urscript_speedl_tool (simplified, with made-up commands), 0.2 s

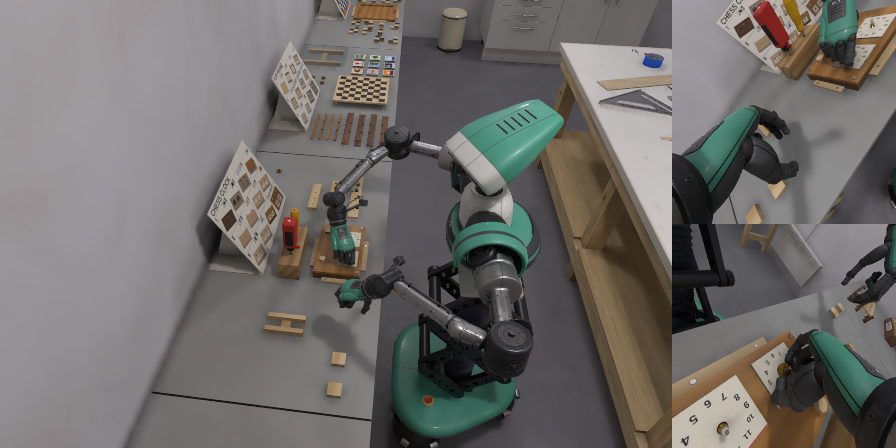R 43 1253 1171, -1 100 1, 32 2 -95, 12, tips 17 27 106, 18 65 106, 6 43 71, -10 40 63, -21 39 57. L 60 1161 899, 0 100 0, 84 0 -54, 44, tips 15 -17 124, 24 -77 125, 7 -77 125, -10 -40 66, -21 -39 59. Base. Camera 2155, 0 68 73, 100 -1 0

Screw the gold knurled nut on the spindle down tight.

right: speedl(in_tool([-0.001, 0.005, -0.002, -0.01, 0.00, 0.07]), a=5)
right: rq_move(248)
right: set_thumb([0.004, 0.064, -0.022])
right: set_index([0.009, -0.069, -0.024])
right: set_middle([0.000, 0.000, 0.000])
right: set_ring([0.000, 0.000, 0.000])
right: set_little([0.000, 0.000, 0.000])
left: speedl(in_tool([0.000, 0.000, 0.000, 0.00, 0.00, 0.00]), a=5)
left: rq_move(137)
left: set_thumb([0.000, 0.000, 0.000])
left: set_index([0.000, 0.000, 0.000])
left: set_middle([0.000, 0.000, 0.000])
left: set_ring([0.000, 0.000, 0.000])
left: set_little([0.000, 0.000, 0.000])
set_base([0.000, 0.000, 0.00])
